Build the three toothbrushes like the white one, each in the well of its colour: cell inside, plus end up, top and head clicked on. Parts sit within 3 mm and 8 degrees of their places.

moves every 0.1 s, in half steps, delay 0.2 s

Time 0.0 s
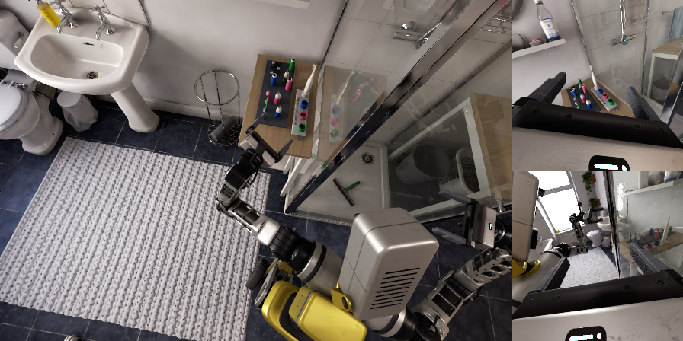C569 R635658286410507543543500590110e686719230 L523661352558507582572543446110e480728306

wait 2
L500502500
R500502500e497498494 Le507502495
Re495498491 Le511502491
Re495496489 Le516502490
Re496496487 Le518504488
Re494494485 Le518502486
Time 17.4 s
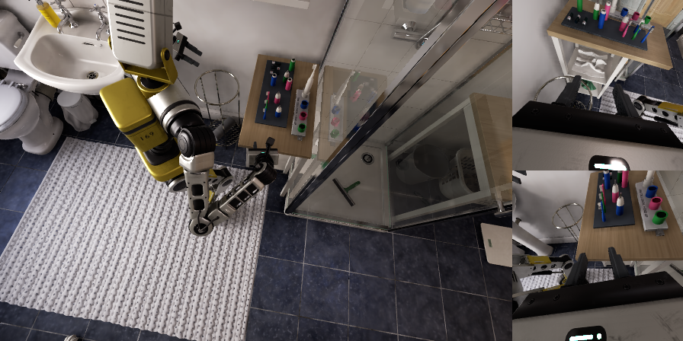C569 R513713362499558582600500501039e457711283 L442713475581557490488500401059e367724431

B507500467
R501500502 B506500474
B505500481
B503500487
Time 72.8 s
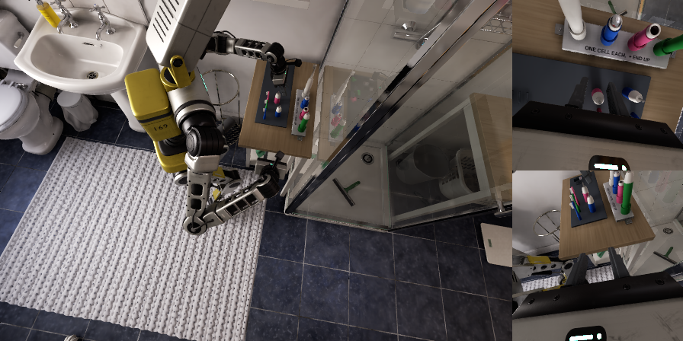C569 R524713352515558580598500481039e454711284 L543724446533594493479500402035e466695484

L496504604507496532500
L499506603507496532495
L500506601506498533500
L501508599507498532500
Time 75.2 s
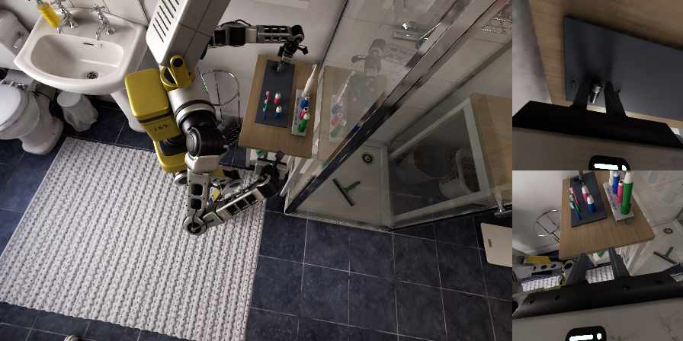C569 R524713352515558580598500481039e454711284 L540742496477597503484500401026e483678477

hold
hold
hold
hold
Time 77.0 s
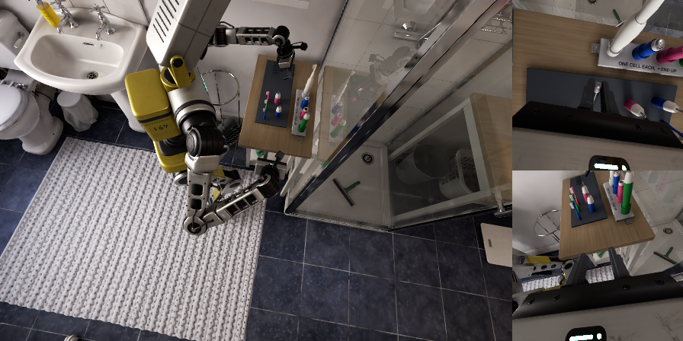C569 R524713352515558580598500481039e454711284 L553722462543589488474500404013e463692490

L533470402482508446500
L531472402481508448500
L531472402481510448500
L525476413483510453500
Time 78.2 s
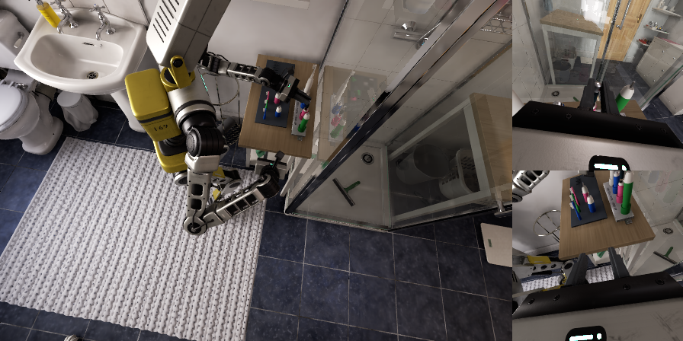C569 R524713352515558580598500481039e454711284 L567710418589523461460500408013e455715470

L502506501
L502512501
L500516500
L500516500
L500514500
L500512500
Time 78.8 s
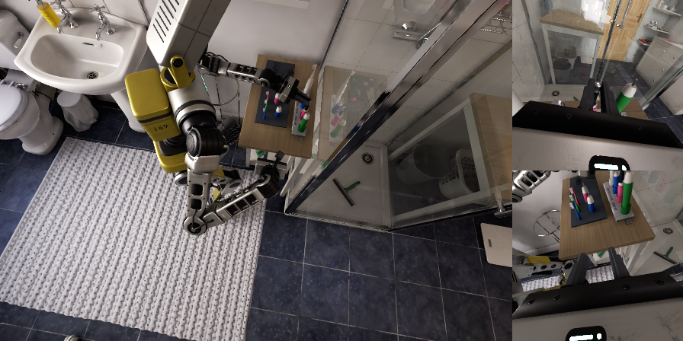C569 R524713352515558580598500481039e454711284 L567712418589523461460500408013e455715470

L500508500
hold
hold
hold
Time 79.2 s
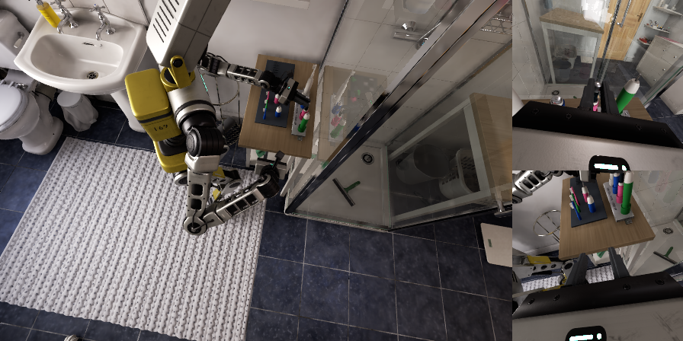C569 R524713352515558580598500481039e454711284 L567714418589523461460500408013e454716469

L500522500
L500540500
L500534500e489512487
L500516500500500500513e492510486
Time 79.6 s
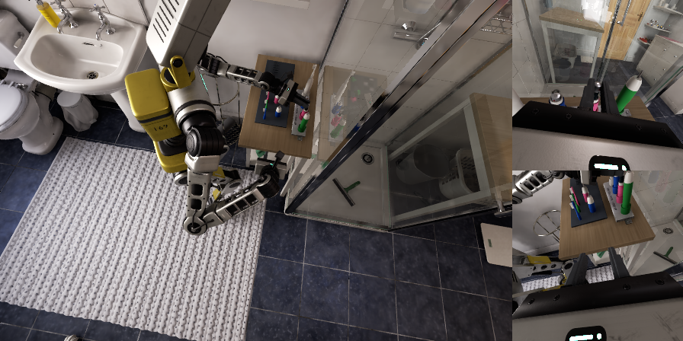C569 R524713352515558580598500481039e454711284 L567718418589523461460500408013e454716469

L500506500
L500502500
hold
L497498501
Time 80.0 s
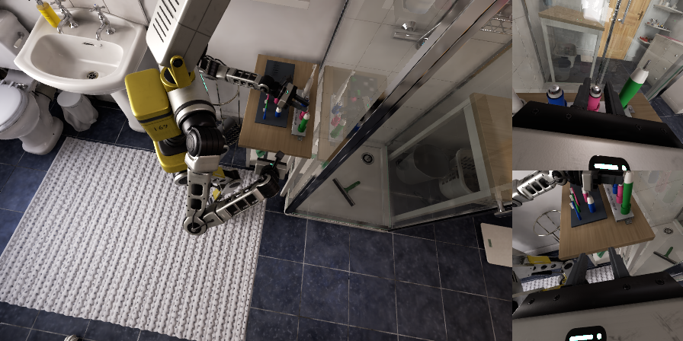C569 R524713352515558580598500481039e454711284 L567721418589523461460500408026e452718467

L483490506
L468480516501500503503
L455480527509498521500
L446484534517496542504
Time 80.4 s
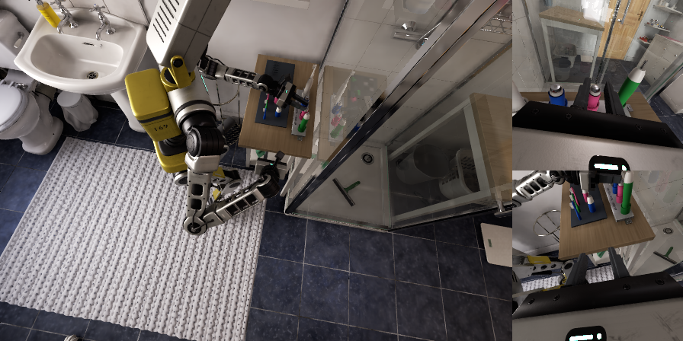C569 R524713352515558580598500481039e454711284 L565720419589523461460500408026e451718467

L444488537522494554500
L444494542523494557504
L441498547524494560500
L440500549523494561504
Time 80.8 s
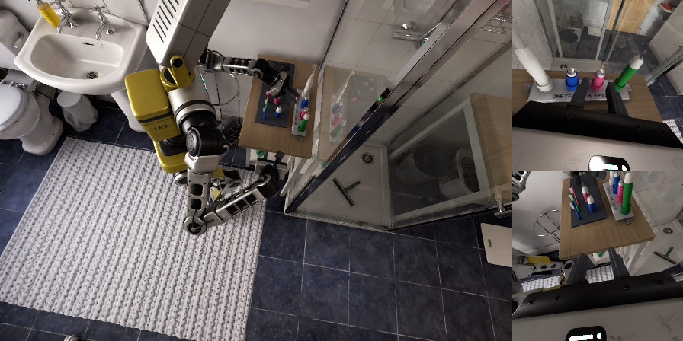C569 R524713352515558580598500481039e454711284 L553716426578554469463500407037e450715474

L438504548523494561500
L440508549521494560500
L449514540517496551500e537458512
L464518528513496542503e528458516
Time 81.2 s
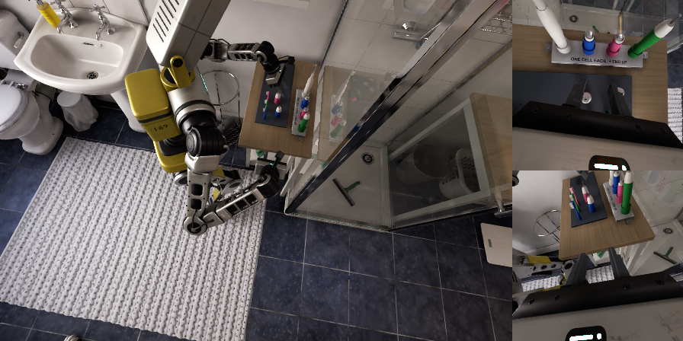C569 R524713352515558580598500481039e454711284 L540717437547587484468500405041e460704481

L478518518509496528500e520466514
L491514508504498516500e512478507
L496508502502500508500
hold
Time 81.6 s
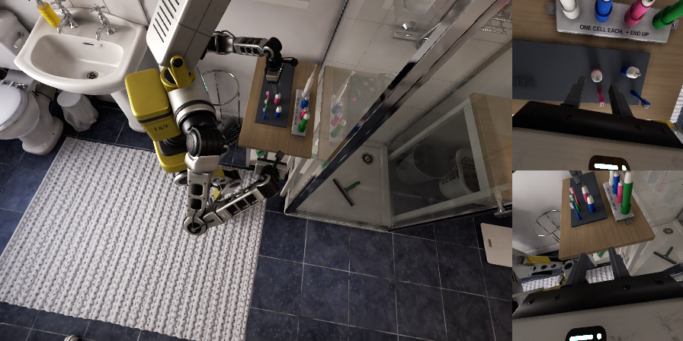C569 R524713352515558580598500481039e454711284 L533720442523597493470500404044e466696484

hold
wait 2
L503520499
L505540499
L507550500
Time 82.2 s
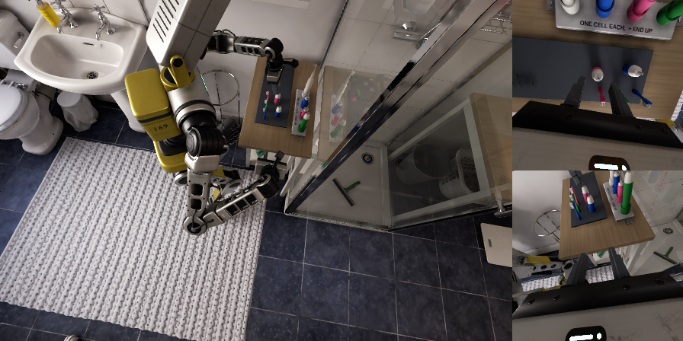C569 R524713352515558580598500481039e454711284 L533721442520598494470500405044e467695484

L508550498
L506552497
L506550497
L505538499
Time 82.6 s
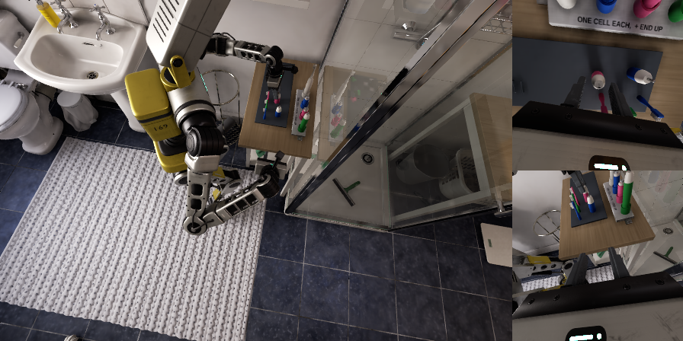C569 R524713352515558580598500481039e454711284 L534731442520598494470500405044e465698483

L504526500
L503516499
L501508498
L500504500
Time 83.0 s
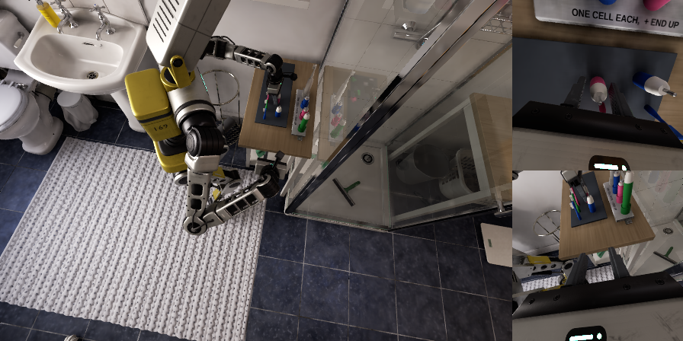C569 R524713352515558580598500481039e454711284 L535740442520598494470500405044e464701481

hold
L500500500500500500460
L500500500500500500460
L500500500500500500474
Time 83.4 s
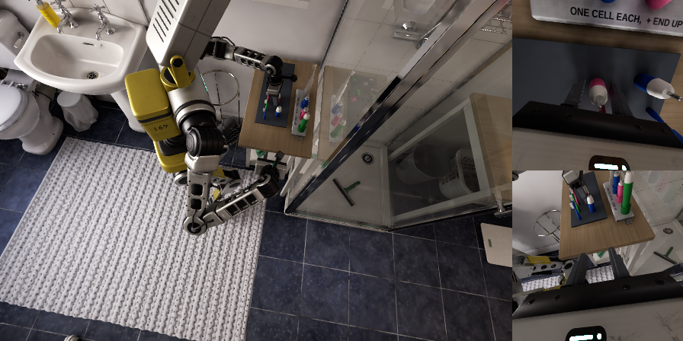C569 R524713352515558580598500481039e454711284 L536741441520598494470500405044e463701481

hold
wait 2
L501486498
L505472496500498500500
L518456489500492500500
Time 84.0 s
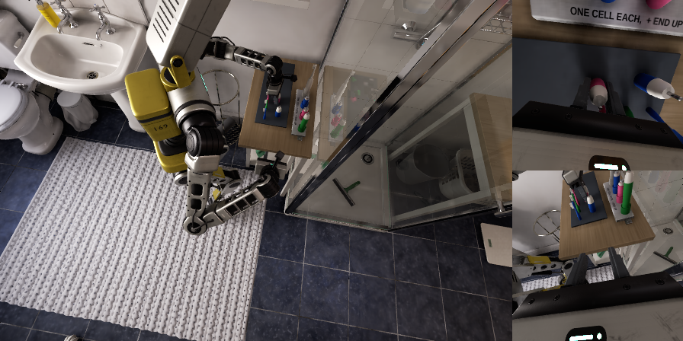C569 R524713352515558580598500481039e454711284 L536741441520598494470500405026e463701481

L531446478500484500500
L545444466500478500500
L556448458500476500500
L563452455500474500500
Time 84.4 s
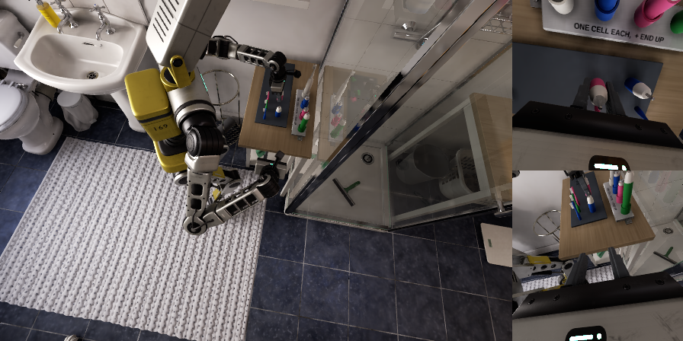C569 R524713352515558580598500481039e454711284 L539732439521598495476500403026e469698479

L565458452500474500500e564452444
L567462451501474498500e562446441
L566466453501476498500
L559476458501480498500
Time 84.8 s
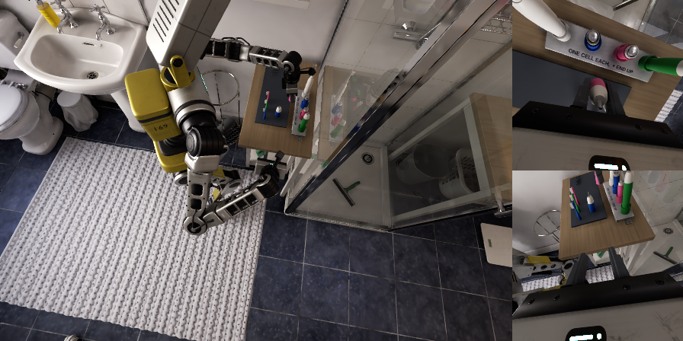C569 R524713352515558580598500481039e454711284 L552722429520598499496500400026e483690467

L547486467501484498500
L529496477498488499500
L516502488498492499500
L507502495
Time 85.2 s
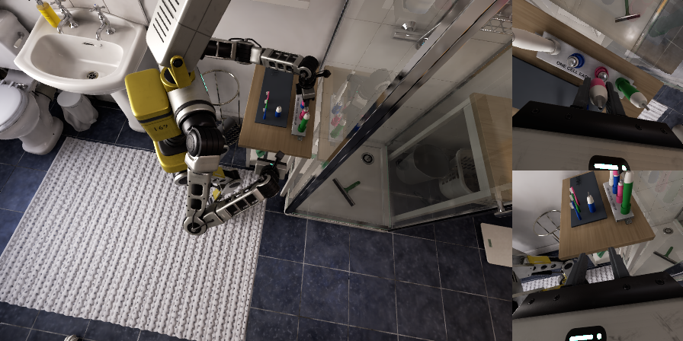C569 R524713352515558580598500481039e454711284 L565716420521598503512501401026e493680453

hold
hold
hold
hold
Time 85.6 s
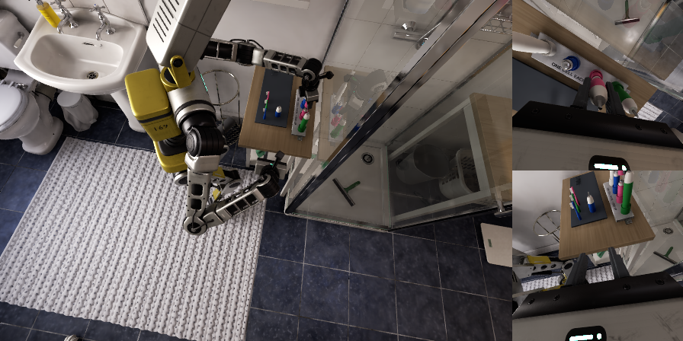C569 R524713352515558580598500481039e454711284 L567716418521598503515500401026e494679450

L500518500
L500534500
L500532500
L500520500
L500514500
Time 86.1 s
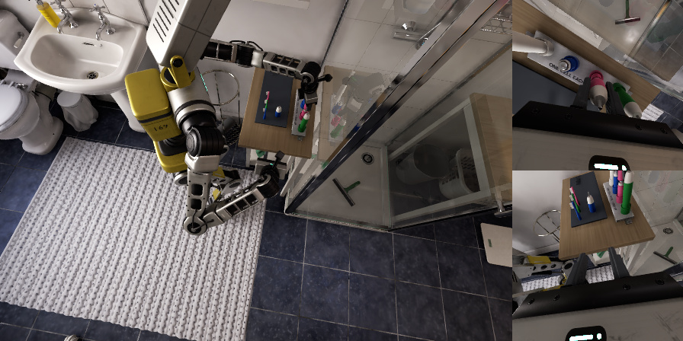C569 R524713352515558580598500481039e454711284 L567721418521598503515500401026e494680450

L500512500
L500506500
hold
hold
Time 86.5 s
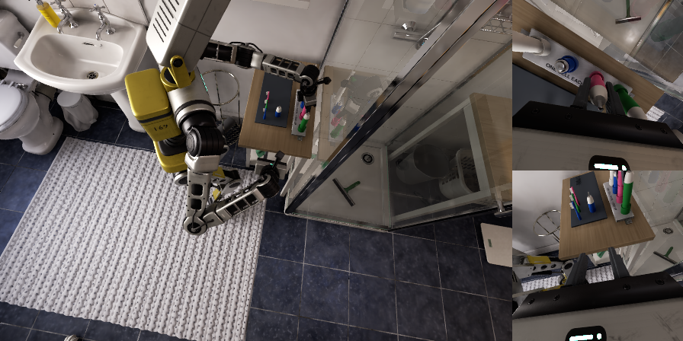C569 R524713352515558580598500481039e454711284 L567724418521598503515500401026e493682450

L500510500
L500520500
L499528502
L499536502
L499538502
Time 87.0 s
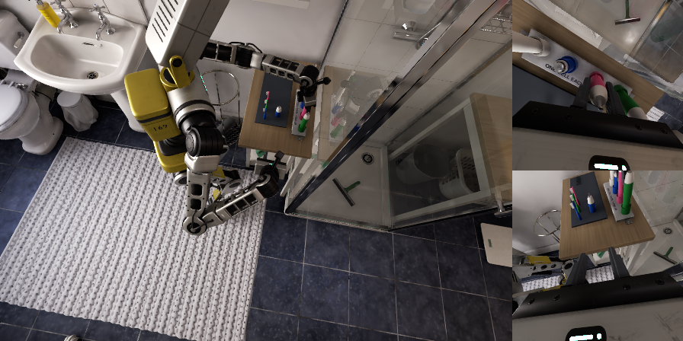C569 R524712352515558580598500481039e454711284 L568724418522597503515500401026e493682450

L499534502
L499522502
L499510502
L499504502
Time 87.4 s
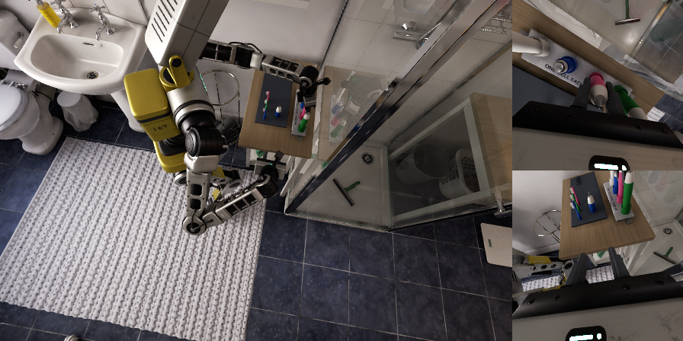C569 R523713352515558580598500481039e454711284 L568725418522597503515500401026e493682450

L499502502
L499500502
hold
hold
hold
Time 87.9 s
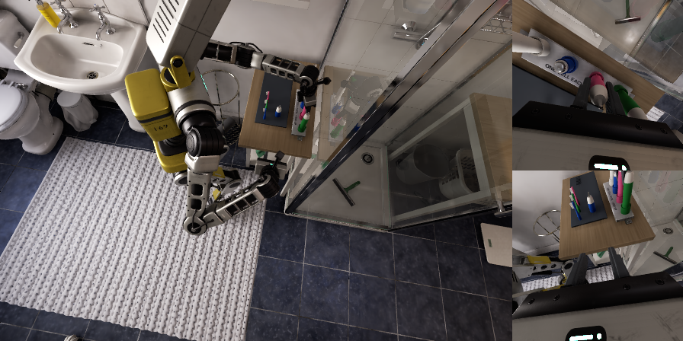C569 R524713352515558580598500481039e454711284 L568724418521598503515500401026e493682450

L500502500500500500517
L498500499
L481494496
L461488496
L445486503501506494500e471536546
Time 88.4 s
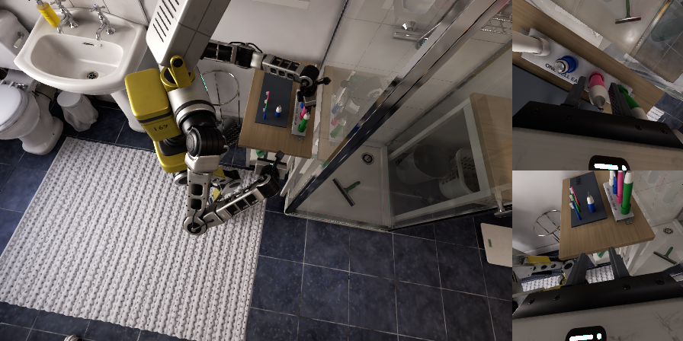C569 R524713352515558580598500481039e454711284 L567724418521598503515500401043e493682450

L436484512501512487496e462536566
L436484519502518480500
L439488525501522478500
L444492530500522477500
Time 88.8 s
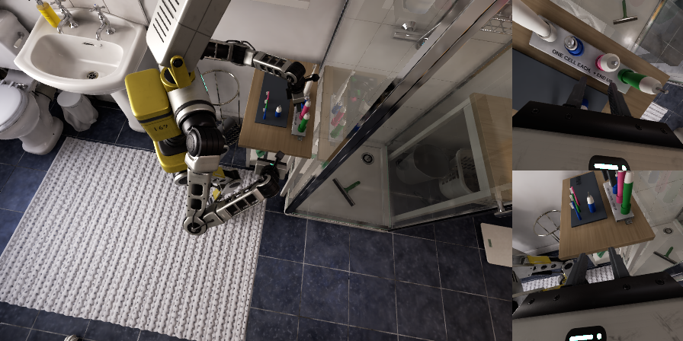C569 R524713352515558580598500481039e454711284 L554721419529596502509499400039e487688460

L446492534500522477496
L446492534498522476500
L449492533498522476500
L448494535498522476500
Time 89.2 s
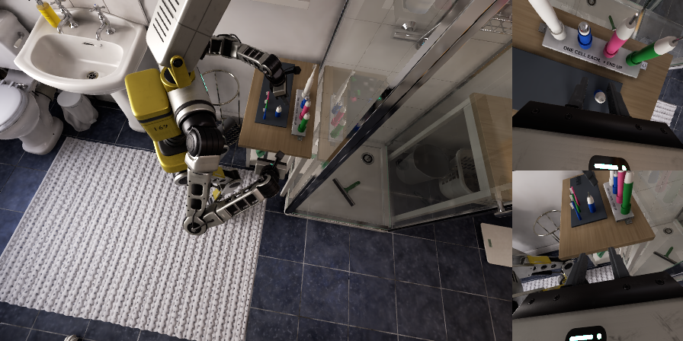C569 R524713352515558580598500481039e454711284 L542718426546589496492499400035e474694477

L448494535495522476496
L448496535493522475500
L450498536492522477500
L449500537492524477500
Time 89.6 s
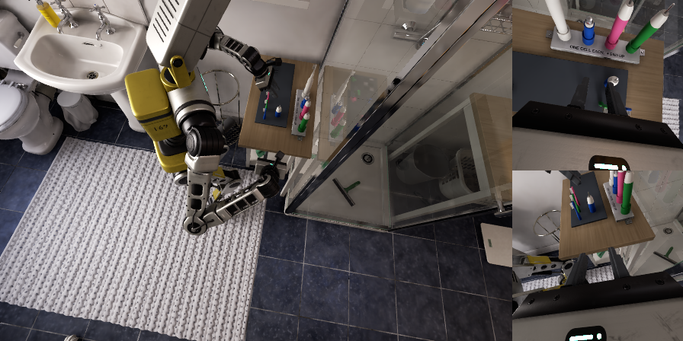C569 R524713352515558580598500481039e454711284 L530717434560578484475500403031e454696492

L450504536492522477496
L458508529493518480500
L469510522493514484500
L483510513494510490500
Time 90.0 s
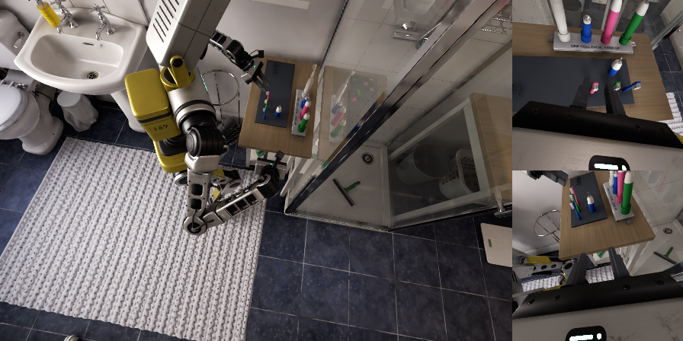C569 R524713352515558580598500481039e454711284 L519717442569566470460500409027e428689503

L492510507496506495500
L499508502
hold
hold
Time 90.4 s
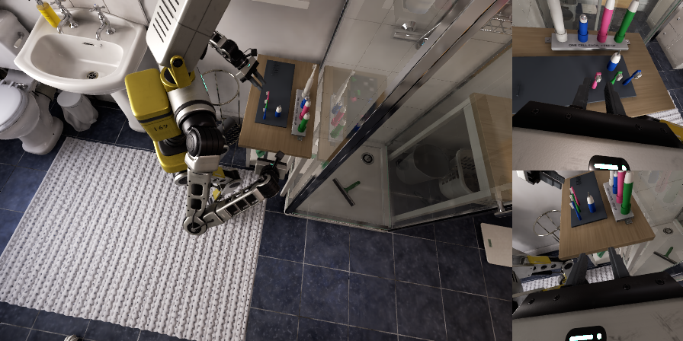C569 R524713352515558580598500481039e454711284 L515720444571560463454500411027e417683505

L500500500
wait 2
L510522494
L520544489
L527556485
L527556485
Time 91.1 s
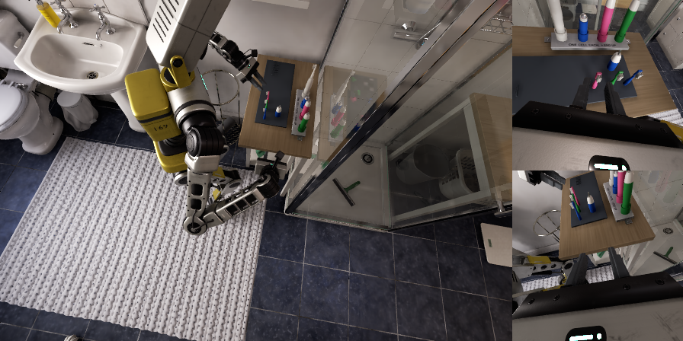C569 R524713352515558580598500481039e454711284 L516721444571560463454500411027e418685505

L524552486
L520546489
L517534491
L512522495
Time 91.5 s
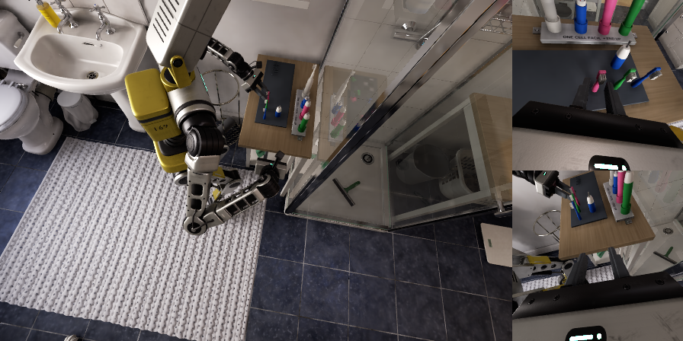C569 R524713352515558580598500481039e454711284 L522734440571560463454499411027e423695500

L506514497
L503508499e506498501
L501504498
hold
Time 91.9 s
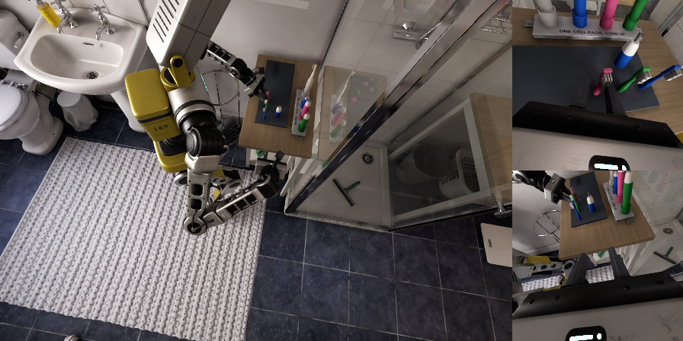C569 R524713352515558580598500481039e454711284 L525739439571560463454500411027e425698498

hold
L500500500500500500473
hold
hold
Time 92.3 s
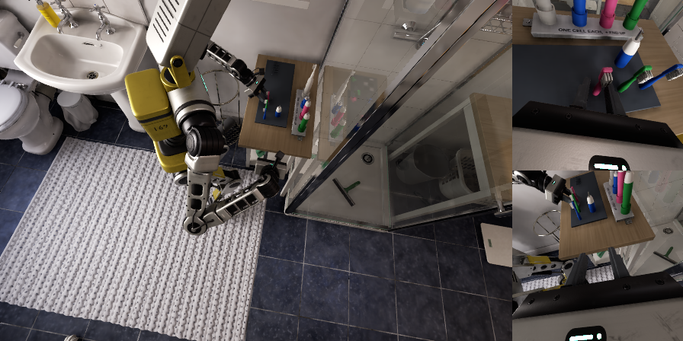C569 R524713352515558580598500481039e454711284 L525740439571560463454500411027e426698498

hold
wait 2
L500484500
L501466498
L509448496
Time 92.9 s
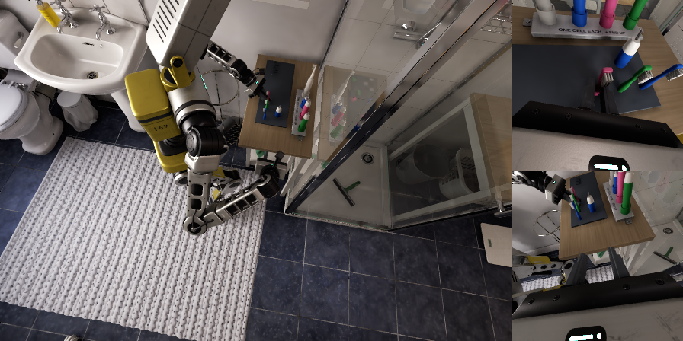C569 R524713352515558580598500481039e454711284 L525740439571560463454499411012e426698498

L522432490
L542426478
L559430469
L571436465
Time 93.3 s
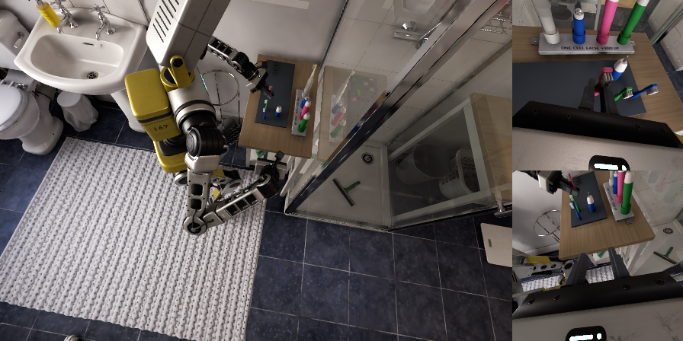C569 R524713352515558580598500481039e454711284 L529727437571560463454500411012e429696499

L575442462e594496473
L577446461
L578448460
L579452458
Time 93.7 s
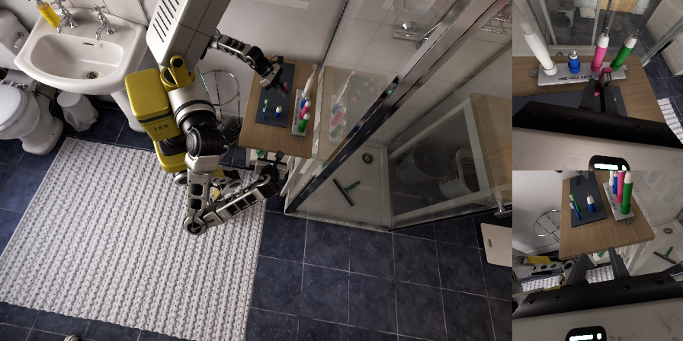C569 R524713352515558580598500481039e454711284 L544713429571560463454500411012e448697494

L578456460
L569466468501500498500
L554476473
L536490481
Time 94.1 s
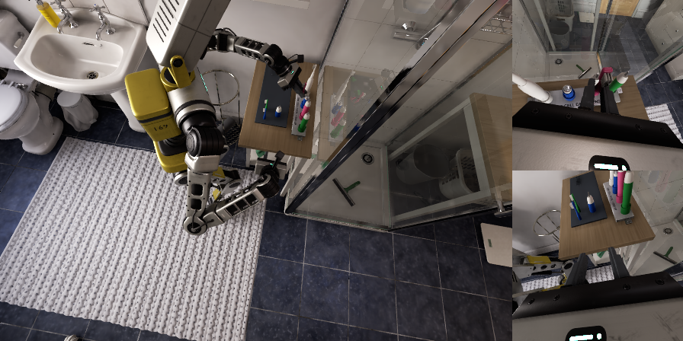C569 R524713352515558580598500481039e454711284 L562703420571560463453500412012e467693485

L520498489
L509500496
hold
hold
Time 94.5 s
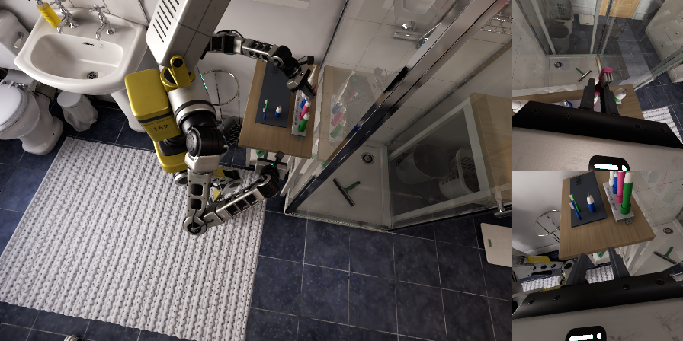C569 R524713352515558580598500481039e454711284 L569701416571560463453500412012e475691479

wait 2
L499506502
L499512502
L502514501
L502516501
L500516500
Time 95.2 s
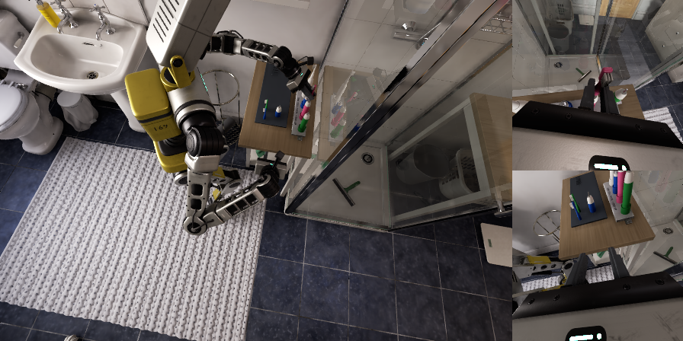C569 R524713352515558580598500481039e454711284 L569702417571560463453500411012e475691479

L498514499
L500508500
hold
hold
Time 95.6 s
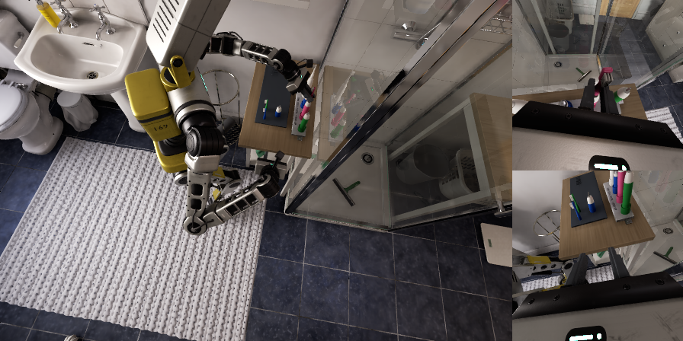C569 R524713352515558580598500481039e454711284 L569705417571559463454500411012e474693478

hold
L500514500
L500524500
L497530501
L497532501
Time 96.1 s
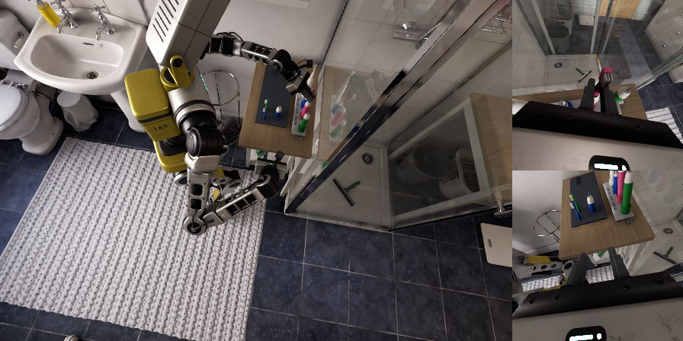C569 R524713352515558580598500481039e454711284 L569706417571559463454500411012e474693478

L499540502
L499546502
L499542502
L499540502502500508500
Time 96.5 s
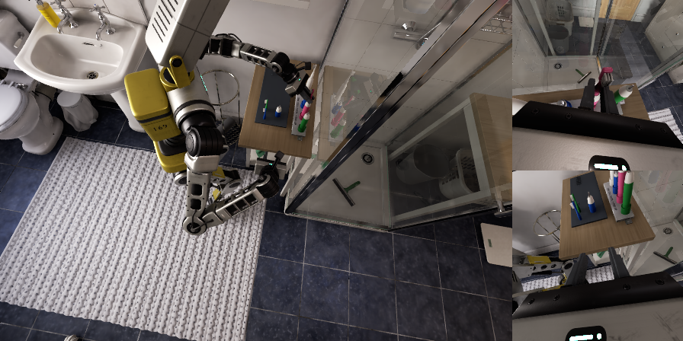C569 R524713352515558580598500481039e454711284 L569708417573557462453500412012e473695478

L499526502
L499510502
L500498500
L500486500
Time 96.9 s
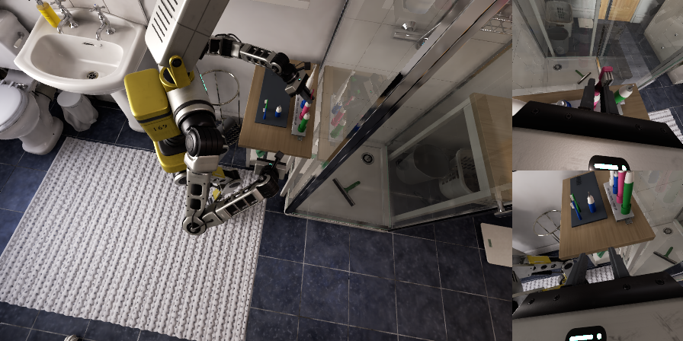C569 R524713352515558580598500481039e454711284 L569708417572557462453500412012e472695478

L500484500
hold
hold
hold
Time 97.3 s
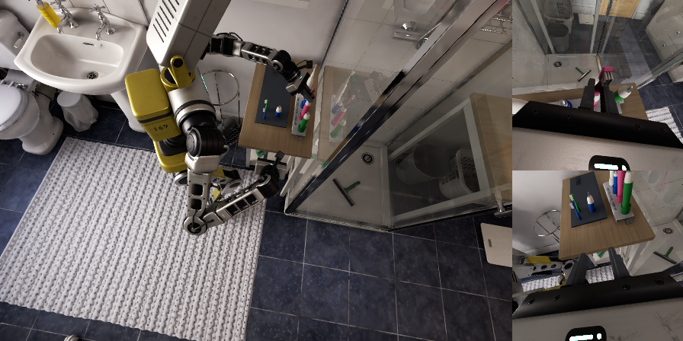C569 R524713352515558580598500481039e454711284 L569706417571560462453500412012e474693478

L500508500
L500516500
hold
L500502500500500500516
hold
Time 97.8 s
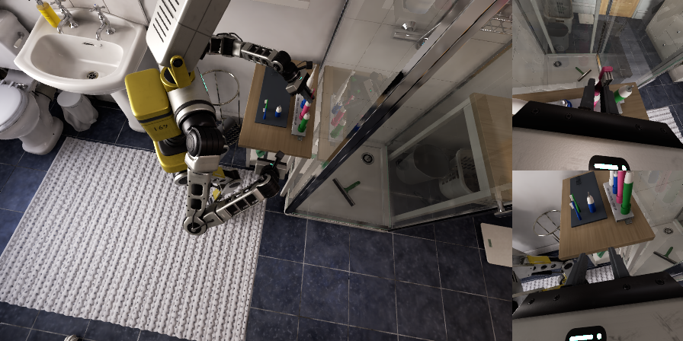C569 R524713352515558580598500481039e454711284 L569708417571560462453500412012e473694478

hold
hold
L496500502
L478500510
L459500520
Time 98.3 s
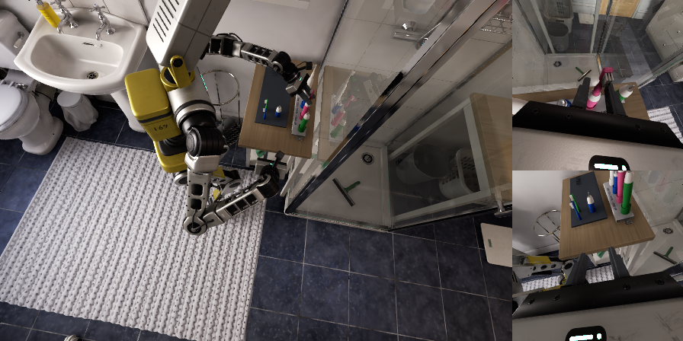C569 R524713352515558580598500481039e454711284 L569708417571560462453500412028e473694478

L434502531
L413504535499502497500
L403508532
L402512527498502496500
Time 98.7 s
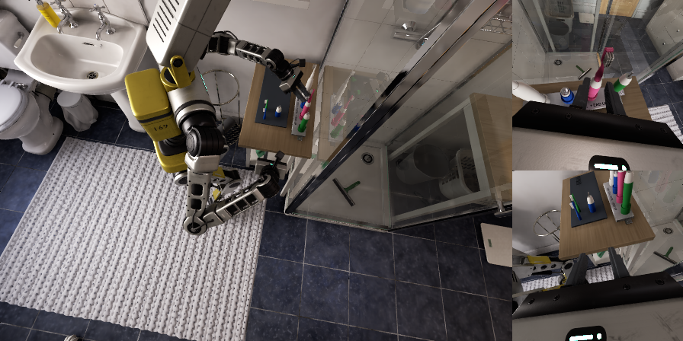C569 R524713352515558580598500481039e454711284 L560708421571560463453500412028e466695484

L401514524498502496500
L399516523498502496500e399488544
L401520520498504496500e397478540
L403526516e397474531
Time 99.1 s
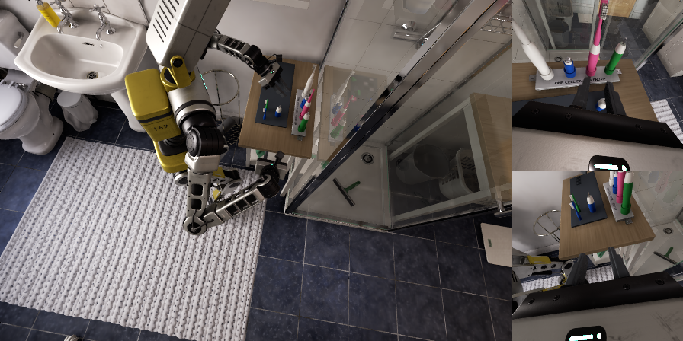C569 R524713352515558580598500481039e454711284 L538710427572557461452500412028e446697495

L420528514498502499500e412474521
L441528510498502499500e433478512
L467526506e460488505
L485520503e481496501
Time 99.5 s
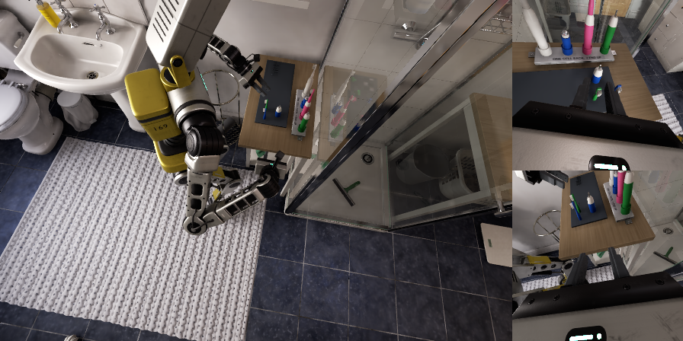C569 R524713352515558580598500481039e454711284 L518715431573555459451500413028e424692502

L496512500500500500500e493500500
hold
hold
L500500500
